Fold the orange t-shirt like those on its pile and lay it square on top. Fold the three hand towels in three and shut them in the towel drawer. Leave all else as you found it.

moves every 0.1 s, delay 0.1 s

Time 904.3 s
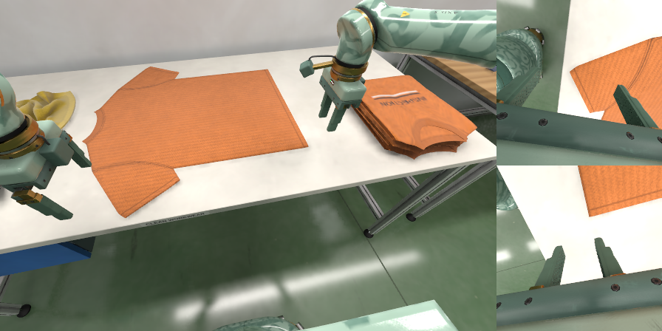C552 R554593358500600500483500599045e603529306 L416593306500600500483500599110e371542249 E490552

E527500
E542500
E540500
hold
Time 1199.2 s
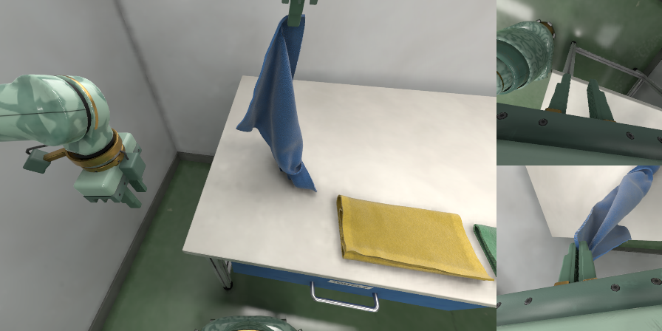C552 R521535359507587550488550414003e579507301 L446597304500600500499500600026e379534277 E500552

R481499501500496500500 B500501482
R483499500501496501500 B500501483
R484499500501497501500 B500501483
R485499501500497500500 B501500484
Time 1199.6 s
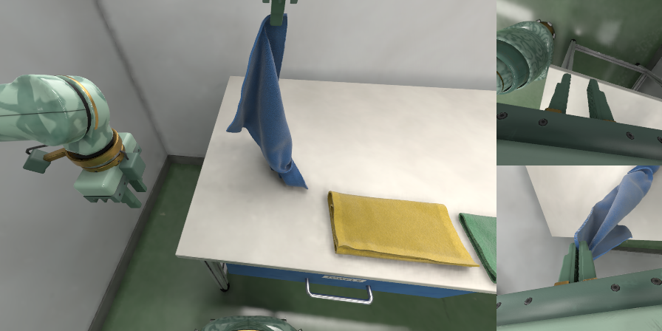C552 R513535360504587550493550414003e573507302 L446597304500600500499500600026e379534277 E500552

R486499501500497500500 B501500485
R487499500501497500500 B500501487
R488499499501498500500 B500501488
R488499498501498500500 B500500489
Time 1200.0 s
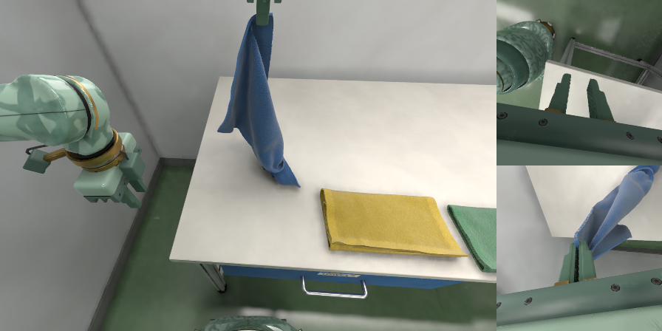C552 R507535360502587550497550414003e569507302 L446597304500600500499500600026e379534277 E500552

R490500500500498500500 B500500489
R492500500500498500500 B500501491
R492499499 B501501492
R493499499500499500500 B500500493
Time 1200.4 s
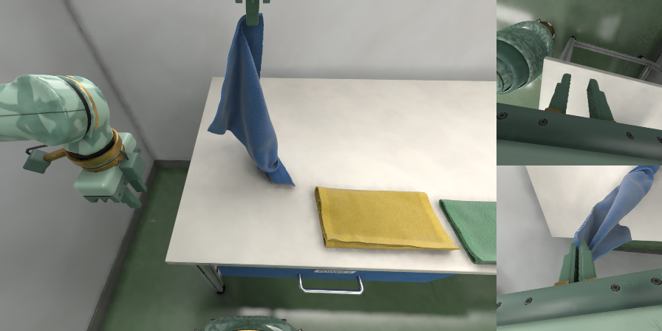C552 R503535360501587550499550413003e566507302 L446597304500600500499500600026e379534277 E500552

R495499500500499500500 B500500495
R497499499501499501500 B500500496
hold
R499500499500500500500 B500500499
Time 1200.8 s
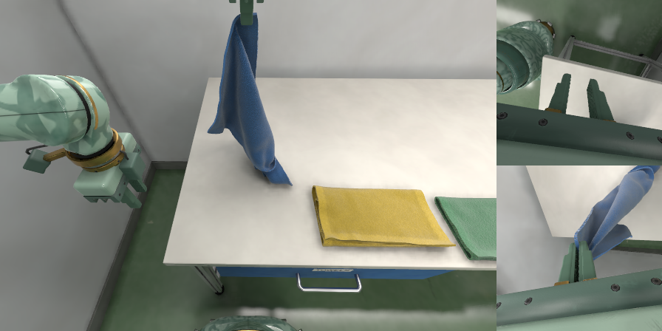C552 R502535360500586550500550414003e565507302 L446597304500600500499500600026e379534277 E500552

hold
hold
R500499500
hold
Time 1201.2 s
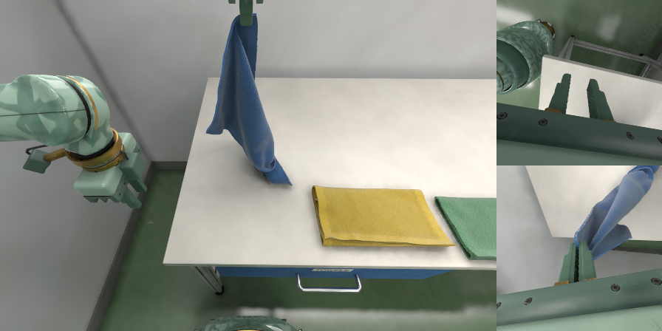C552 R502535360500587550500550413003e564507302 L446597304500600500499500600026e379534277 E500552

hold
hold
hold
hold
hold
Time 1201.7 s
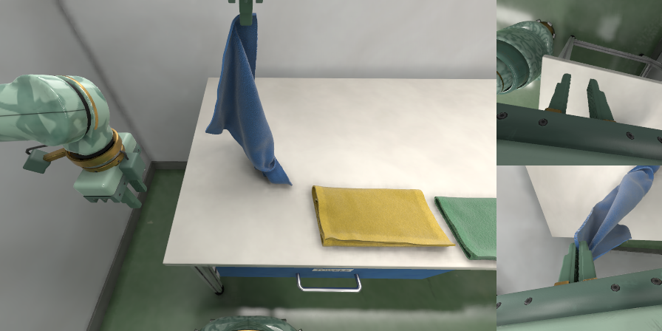C552 R502535360500587550500550413003e564507302 L446597304500600500499500600026e379534277 E500552

hold
L502498507501500494514
L504495515503499489500
L504494518504499487500
L504494518504500486500
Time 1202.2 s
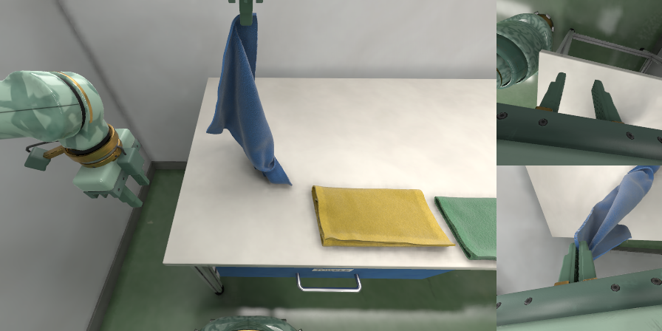C552 R502535360500587550500550413003e564507302 L447596308510599503498497600040e377537273 E500552

L505494518504499486500
L505494518504499486500
L504494518504499485500
L504494518504499486500
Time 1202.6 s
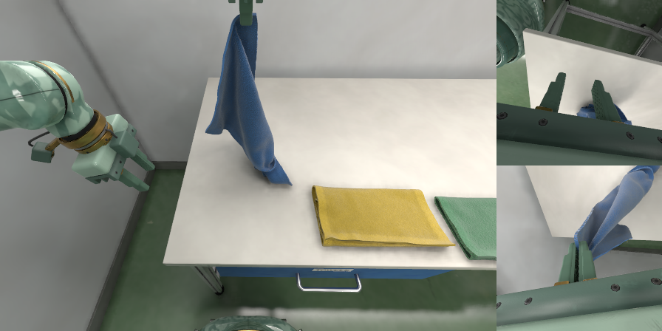C552 R502535360500587550500550413003e564507302 L449594316530595509496492600040e373540268 E500552

L504493519504499486500
L505493518504500486500
L504493518504499486500
L505493518504499486500
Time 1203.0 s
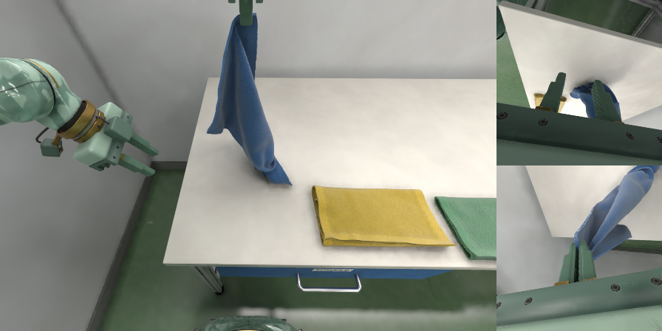C552 R502535360500587550500550413003e564507302 L450591324548586514493488599040e372542265 E500552

L512493520503498485500
L519494521503497485500
L522495522503497485500
L523495522503497485500
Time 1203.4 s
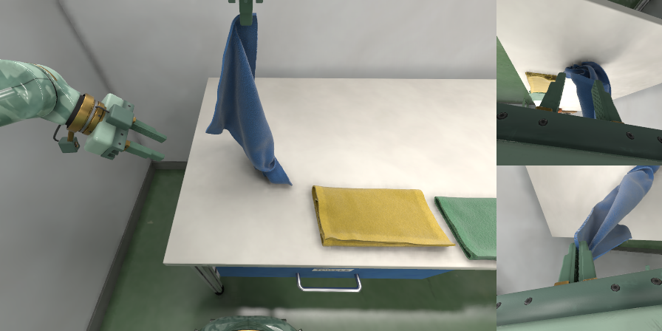C552 R502535360500587550500550413003e564507302 L456589333565573520487485598040e374546268 E500552

L523495522502497485500
L523495522502497485500
L523494522503497485500
L522494520503497486500e511513512
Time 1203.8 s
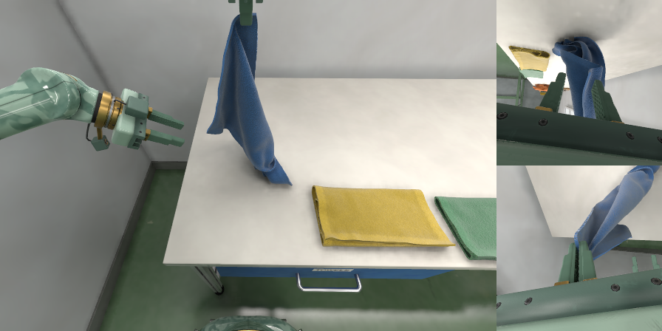C552 R502535360500587550500550413003e564507302 L465587343578557525480485597040e378553273 E500552

L513496513502497491500
L505499504
L501499499500500499500
hold
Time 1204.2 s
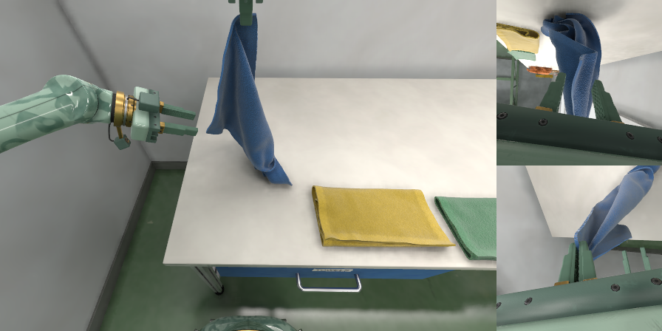C552 R502535360500587550500550413003e564507302 L470586348583548529475485596040e380555275 E500552

hold
L501500499
hold
hold
L506503502
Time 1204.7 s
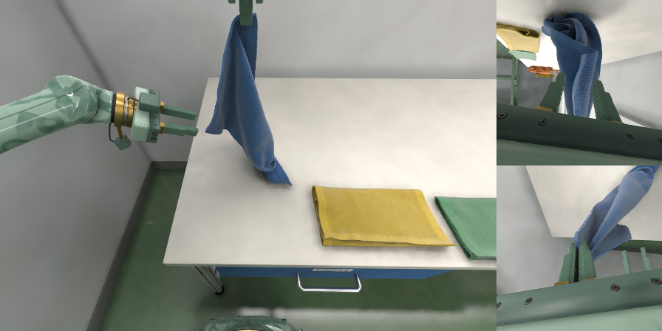C552 R502535360500587550500550413003e564507302 L470586348583548528476485596040e380555275 E500552

L513508504
L518512506
L519513506
L518512506
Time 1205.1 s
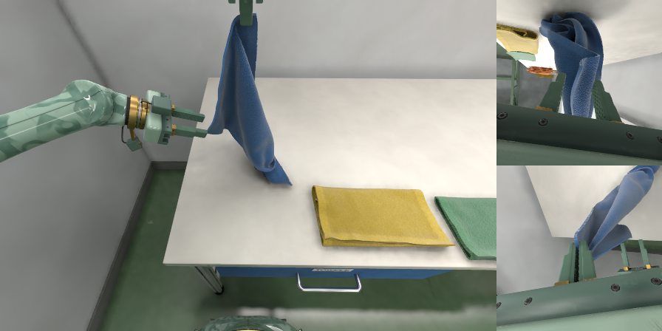C552 R502535360500587550500550413003e564507302 L476591350583548528476485596040e384558280 E500552

L514510505
L508505503
hold
hold
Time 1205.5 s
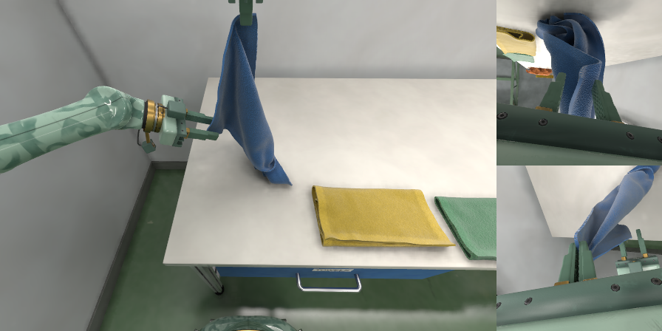C552 R502535360500587550500550413003e564507302 L480593352583548528476485596040e387559282 E500552

hold
hold
L500500499500500500497
L500500499500500500496
hold
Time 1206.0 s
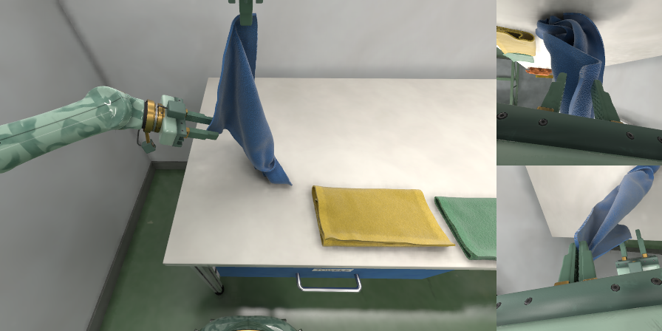C552 R502535360500587550500550413003e564507302 L480594352583548528476485596036e387559282 E500552

L500499500500500500497
hold
L501499499500500500497
hold
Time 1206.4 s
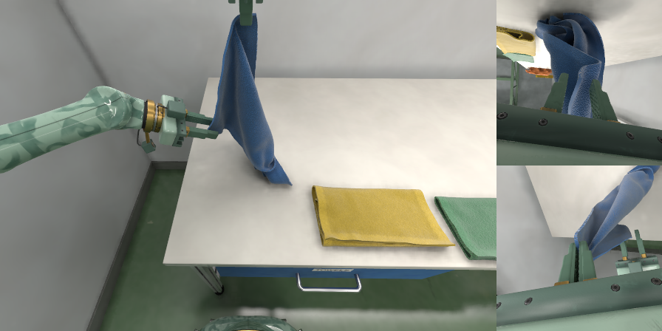C552 R502535360500587550500550413003e564507302 L480593352583548528476485596030e387559282 E500552

L500499499500500500497
hold
L500500500500500500497
hold
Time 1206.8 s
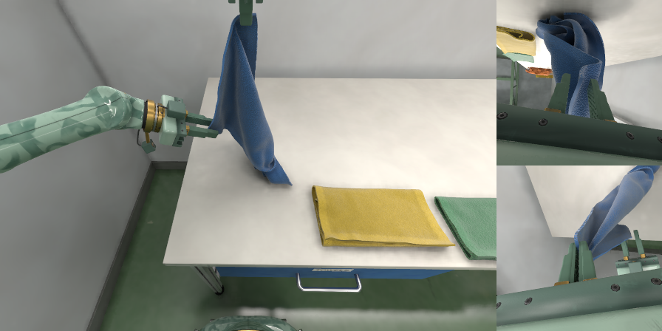C552 R502535360500587550500550413003e564507302 L480593352583548528476486596024e387559282 E500552

L500499499500500500497
L500499499
L500499499500500500497
hold
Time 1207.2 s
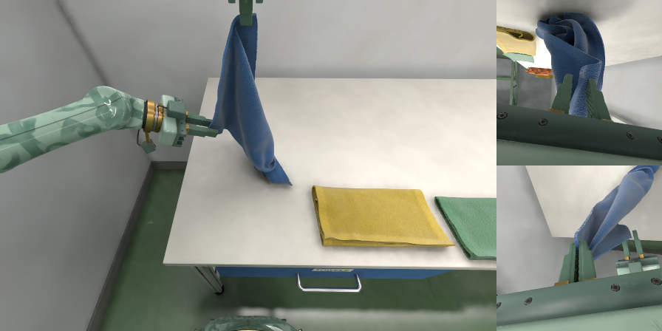C552 R502535360500587550500550413003e564507302 L480593352583548528476486596018e387559282 E500552

L500499500500500500497
hold
L500500499501500500497
L500500499
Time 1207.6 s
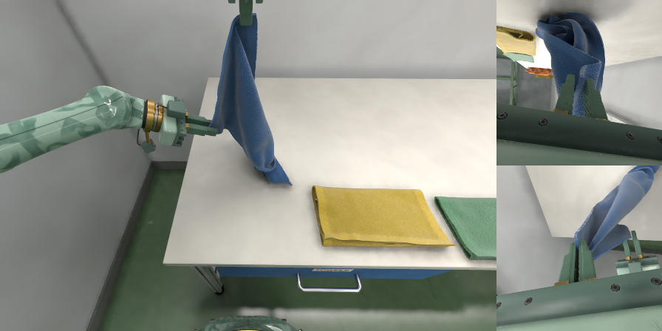C552 R502535360500587550500550413003e564507302 L480593352583548528476485596012e387559282 E500552

L500499499500500500497
L500499500
L500500500500500500497
hold
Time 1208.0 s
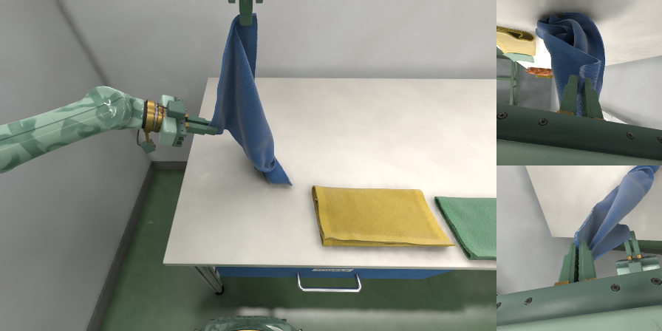C552 R502535360500587550500550413003e564507302 L480594352583548528476485596003e387559282 E500552

hold
L501499499
hold
hold
hold
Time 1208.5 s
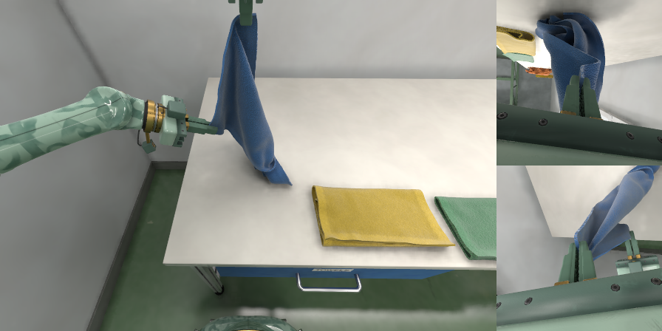C552 R502535360500587550500550413003e564507302 L480593352583548528476485596003e387559282 E500552

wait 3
R505492499501500500500 L496486500501499504500
R510485499 L493473501502498508500e494470503
R513482498502500500500 L492466502503497510500
R513482499 L493466502503497510500
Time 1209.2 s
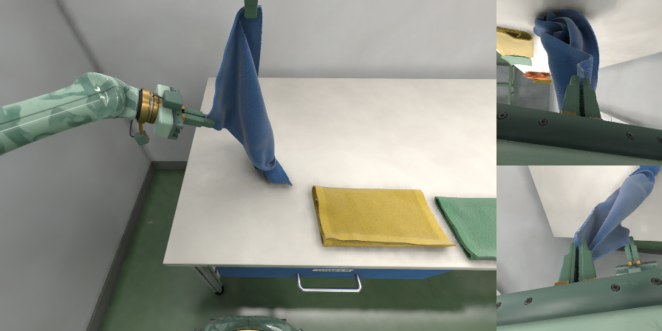C552 R505530360500586551500551414003e567505301 L478584353578554532475481595003e385550283 E500552

R512483500502501500500 L492468502502497510500
R512483500502501500500 L492467502502498510500
R512483499502500500500 L492467502503498510500
R513482499502500500500 L493466502503497510500
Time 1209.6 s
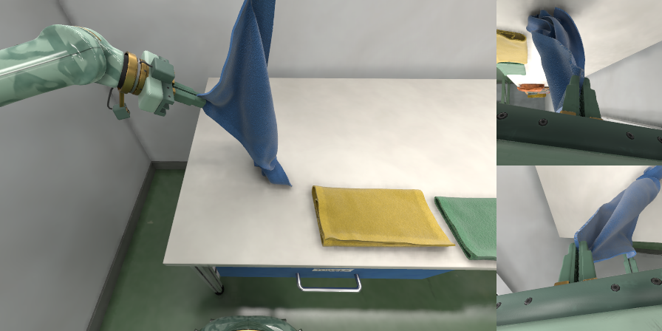C552 R510523360500585553500553415003e570501299 L475570354568564536475474593003e385539284 E500552

R512482499 L492467502503497510500
R512483499502501500500 L492467502503498510500
R512483499 L492467502503498510500e506471501
R512483499502500500500 L493466502503497510500e507471501
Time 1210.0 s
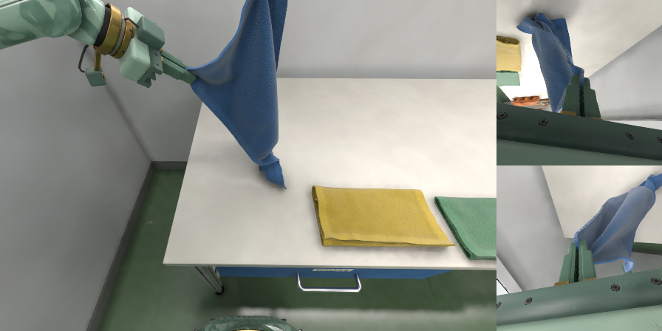C552 R515516360501584555499555416003e573498297 L471556355557571542476466591003e387528284 E500552

R512485499502500500500 L494466502503498511500
R511488500502500500500 L496466503504498512500
R510489500 L498465504504499512500
R509489499502500500500 L498466503504499512500
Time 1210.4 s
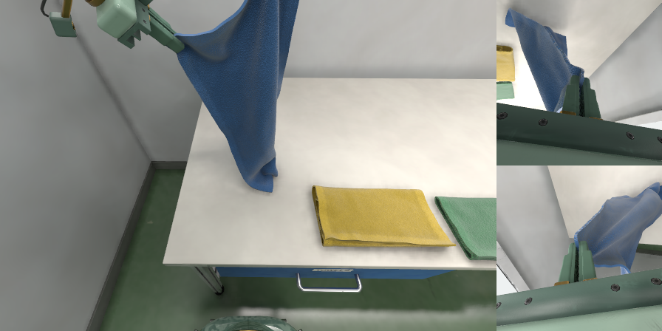C552 R520510360500582557499557418003e576496294 L469541356543577547479458588003e392516285 E500552

R509488499 L497464503505498512500
R510488499502500500500 L497464503505498512500
R510489499 L497465502504499512500
R510489499502500500500 L497465503504499512500
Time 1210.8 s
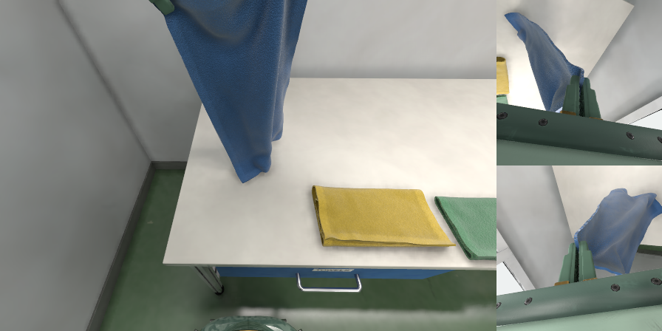C552 R524506360500581559499559419003e578494293 L468526357528581552486450585003e399505286 E500552

R510489499 L498465503505499511500
R510488499502500500500 L498464503505499511500e521474496
R509489499 L497465503505498512500
R509489499502500500500 L497465502504498512500
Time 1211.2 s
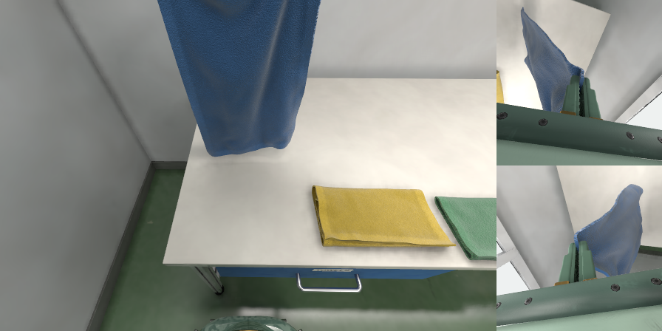C552 R528501359500580560499560420003e580492291 L466511359514581557493443582003e408495285 E500552

R510489500 L497464503504498512500
R510489500502500500500 L498466503504499511500
R506493499 L499478501503499507500
hold
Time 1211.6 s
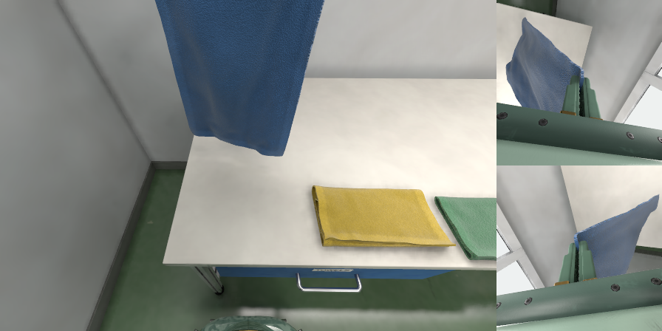C552 R532497360500579562499562421003e582491290 L465498360501579561501439579003e417488284 E500552

hold
R499499500 L499500500501500500500
hold
hold
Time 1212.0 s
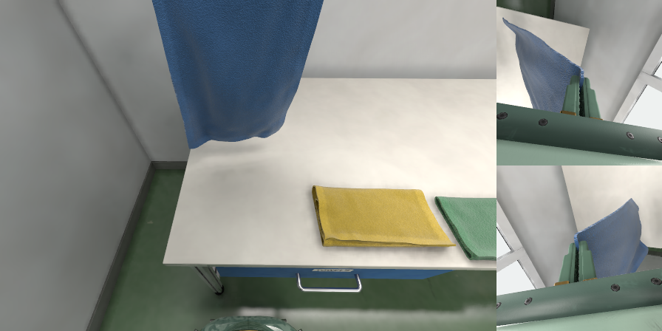C552 R532497360500579562499562421003e582491289 L465498360500579562501438579003e417488283 E500552

hold
hold
hold
hold
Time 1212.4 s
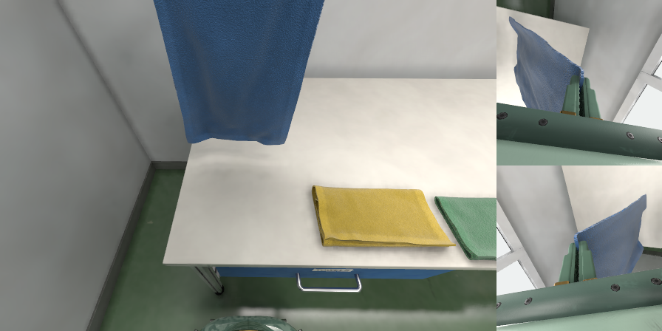C552 R532497360500579562499562421003e582491289 L465498360500579562501438579003e417488283 E500552

hold
hold
hold
hold
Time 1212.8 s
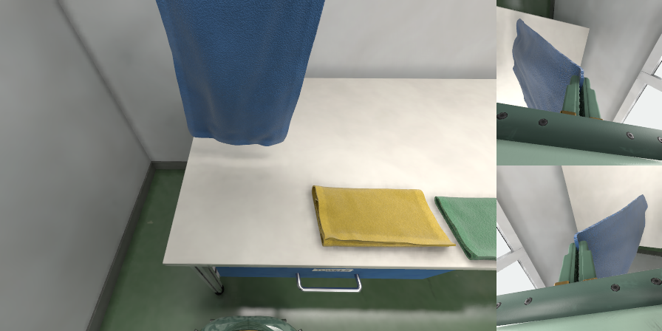C552 R532497360500579562499562421003e582491289 L465498360500579562501438579003e417488283 E500552

hold
hold
hold
hold
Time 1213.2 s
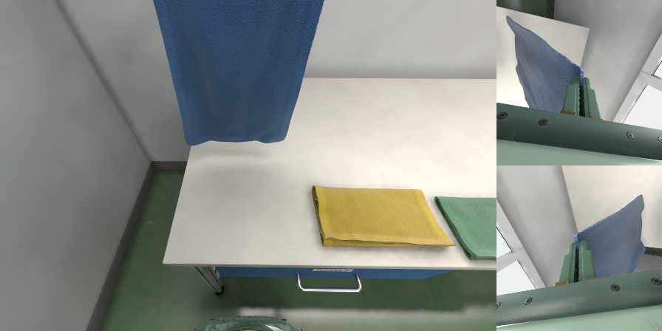C552 R532497360500579562499562421003e582491289 L465498360500579562501438579003e417488283 E500552

R502501508502500500500 L502501508501500500500
R504503517503500500500 L504502517503500500500
R505504523503500500500 L505504523504501500500
R505504523503500500500 L504504523504500500500
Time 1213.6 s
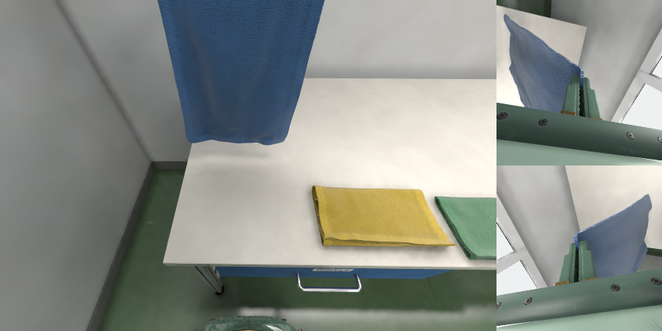C552 R533499366500577564500564423003e581493291 L467499366501577564501436577003e420490286 E500552

R504502521504501500500 L503503521503500500500
R504503519504501500500 L503503519503500500500
R503508514 L503508514503500500500
R501513508 L501513508
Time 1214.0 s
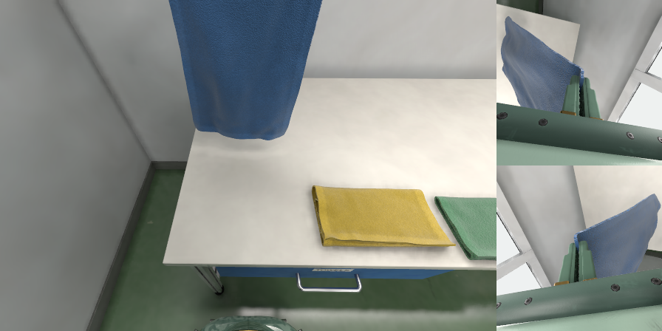C552 R535501374501575567499567425003e579496294 L468502375500575567501433575003e423493290 E500552

R500515505 L499515505
R500514504 L499514504
R500509502 L500509502
hold
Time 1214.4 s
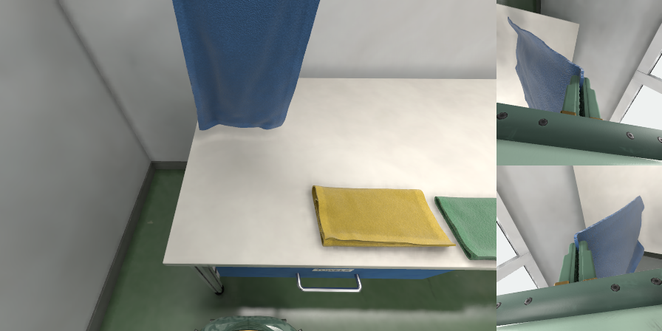C552 R535507376501575567499567425003e581499296 L468508377500574567501433574003e422496292 E500552

hold
hold
hold
hold
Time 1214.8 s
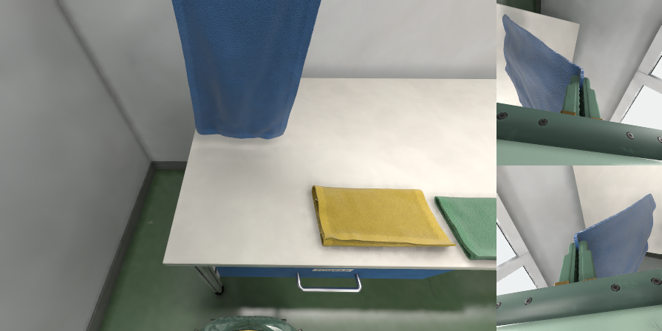C552 R535507376501575567499567425003e581499296 L468508377500574567501433574003e421496292 E500552

L501499499
hold
hold
L500499499
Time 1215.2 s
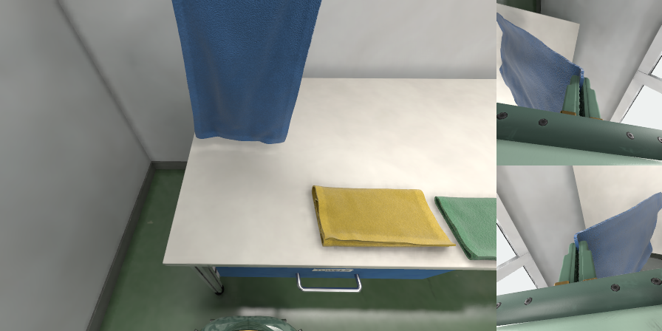C552 R535507376501575567499567425003e581499296 L468508377500574567501433574003e422496292 E500552

hold
hold
hold
hold
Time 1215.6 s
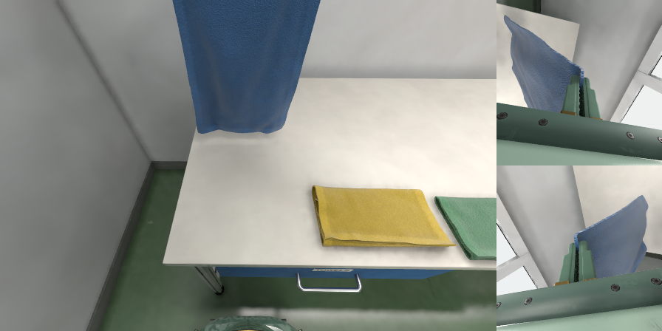C552 R535507376501575567499567425003e581499296 L468508377500574567501433574003e422496292 E500552

R500509490 L499509489e489497495
R500518480 L499518480
R501520476499500500500 L499519476499500500500
R500517476497500500500 L499517477497500500500
